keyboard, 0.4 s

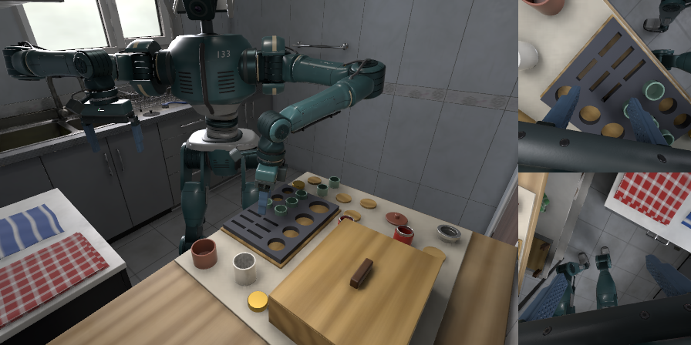R -382 288 681, 0 100 0, -100 0 5, 110. L 4 421 608, -12 99 2, 19 0 98, 67. Base. Camera 534, -1 48 88, 100 3 0

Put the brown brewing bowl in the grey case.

L> a61 r2 s49 e7 l3 z4
